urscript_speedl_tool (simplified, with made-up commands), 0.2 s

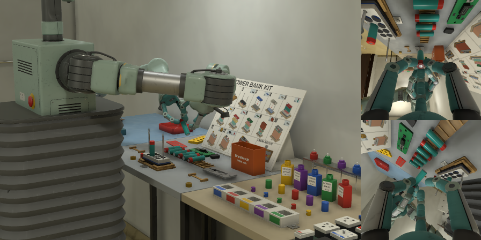R 36 426 2055, -34 75 57, -80 8 -59, 24, tips 0 -21 145, 16 10 145, -18 10 145. L 1 428 2114, 37 69 -62, 56 36 75, 14, tips 0 14 147, 14 -8 146, -13 -7 147. Base. Camera 577, 0 20 98, 100 1 0

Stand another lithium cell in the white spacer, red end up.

right: speedl(in_tool([0.071, -0.024, 0.062, -0.22, 0.63, -1.36]), a=5)
right: rq_move(200)
right: set_thumb([0.000, -0.005, 0.002])
right: set_index([0.009, 0.004, 0.001])
right: set_middle([0.000, 0.000, 0.000])
left: speedl(in_tool([0.038, -0.050, -0.011, -0.09, 0.41, 0.54]), a=5)
left: rq_move(255)
left: set_thumb([0.000, 0.000, 0.000])
left: set_index([0.000, 0.000, 0.000])
left: set_middle([0.000, 0.000, 0.000])
set_base([0.000, 0.000, 0.00])
